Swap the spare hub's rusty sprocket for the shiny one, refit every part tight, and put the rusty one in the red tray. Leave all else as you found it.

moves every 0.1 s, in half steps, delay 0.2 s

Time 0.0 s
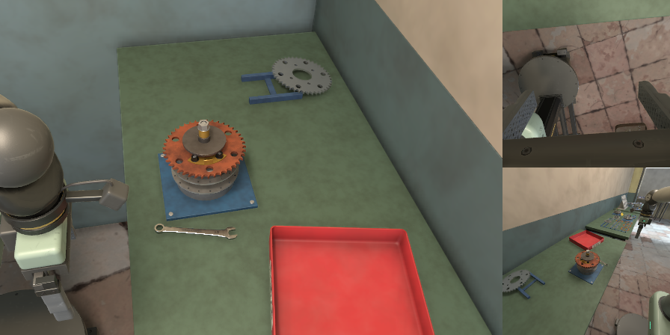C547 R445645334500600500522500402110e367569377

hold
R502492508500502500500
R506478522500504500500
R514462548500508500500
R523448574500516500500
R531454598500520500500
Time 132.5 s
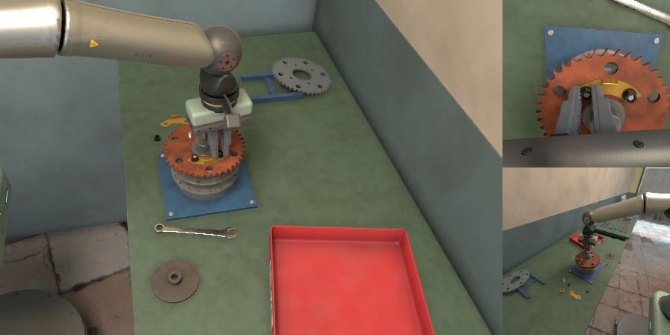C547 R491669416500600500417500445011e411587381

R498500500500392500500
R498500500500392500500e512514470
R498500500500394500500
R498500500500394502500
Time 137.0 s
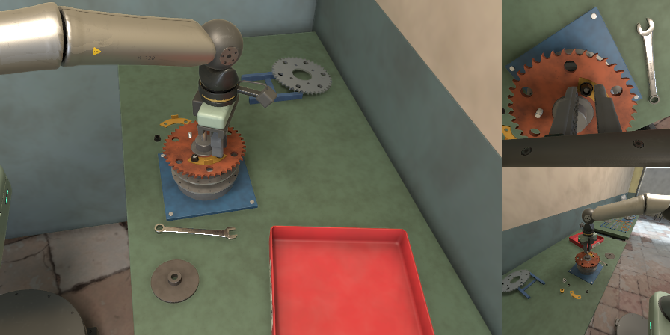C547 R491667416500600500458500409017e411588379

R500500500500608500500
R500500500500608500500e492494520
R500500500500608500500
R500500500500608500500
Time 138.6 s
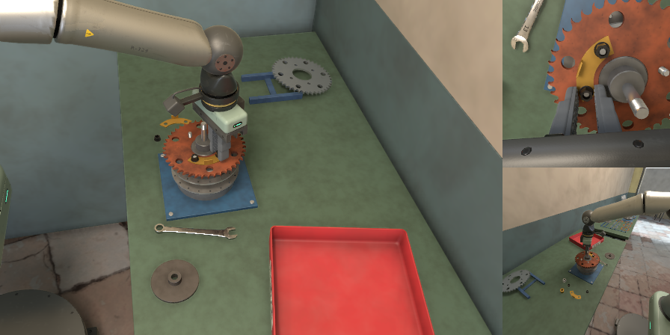C547 R491669416500600500441500581011e408585391

R500500500498490500500
R500500500498472500500
R500500500500446500500
R500500500500418500500
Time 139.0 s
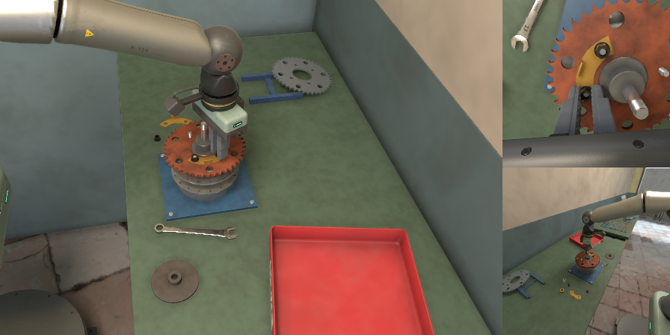C547 R491669416500600500436500577011e408585390

R500500500500402500500e506506474
R500500500500396500500
R500500500500396500500
R500500500500396500500
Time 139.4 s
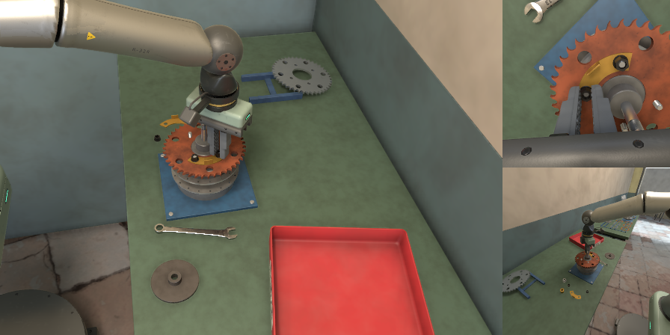C547 R491669416500600500403500525011e410586386

R500500500500394500500e508508474
R500500500500394500500
R500500500500394500500
R500500500500396500500
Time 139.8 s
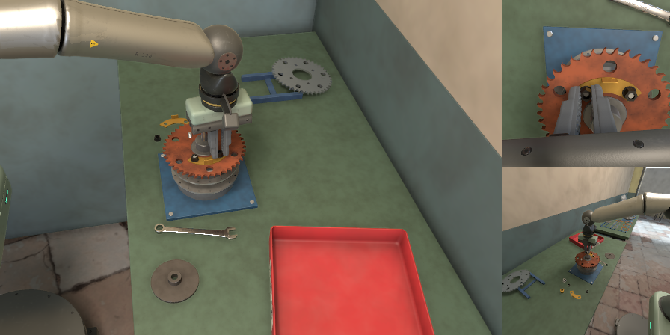C547 R491669416500600500415500448011e411587381

R500500500500396500500e510512470
R500500500500394500500
R500500500500394500500
R500500500500394500500
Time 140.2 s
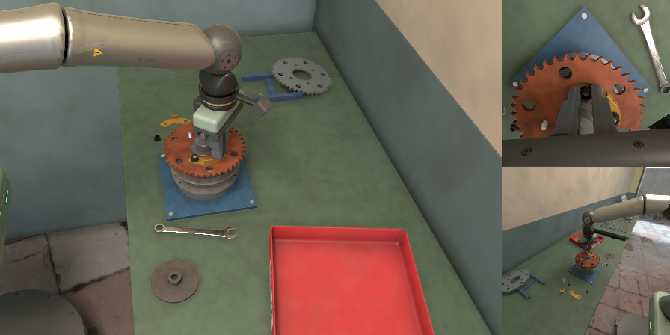C547 R491669416500600500478500403011e413590375

R500500500500394500500e514518470
R500500500500396500500
R500500498500396500500
R500500498500394500500e514522472
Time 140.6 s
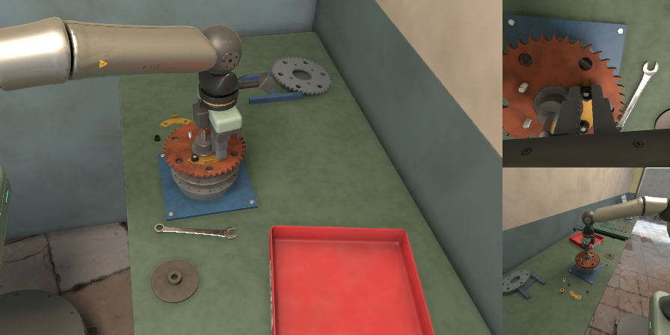C547 R491669416500600500555500416011e416593369

R500500500500394500500
R500500500500396500500
R500500500500396500500e516526472
R500500498500394500500
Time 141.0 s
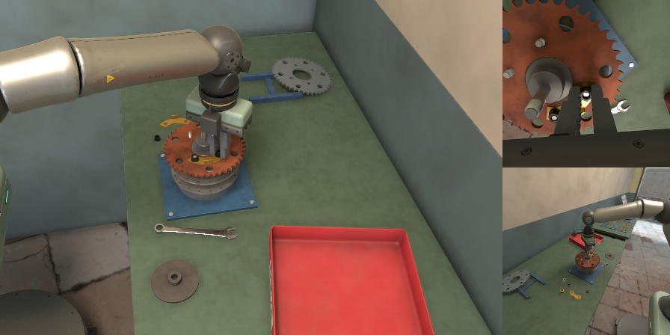C547 R491669416500600500598500481011e418598364

R500500500500394500500
R500500500498396500500e516530478
R500500500500396500500
R500502500500396500500
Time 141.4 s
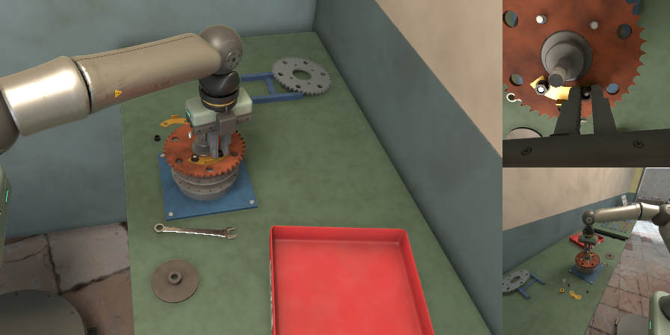C547 R491669416500600500582500557011e422604358

R500500500500408500500e512526482
R500500500500434500500
R500498500500462500500
R500494500500484500500
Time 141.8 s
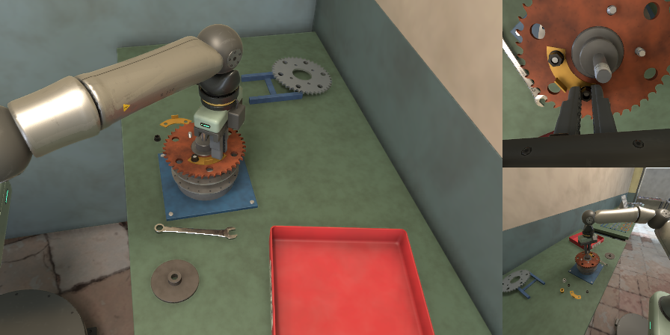C547 R491669416500600500524500597011e425609354

R500494500
hold
hold
hold
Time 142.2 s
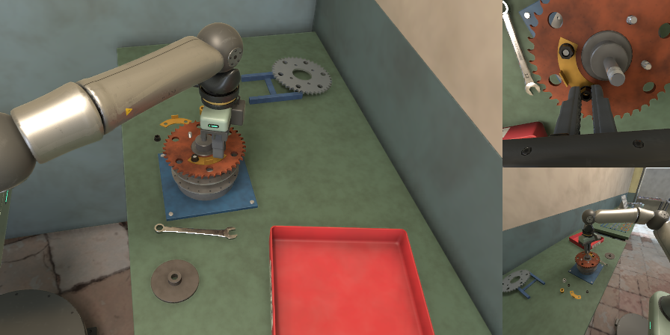C547 R491668416500600500513500599011e425610354

R500488500
R500478500500504500500
R500474496500514500500
R500480488500530500500
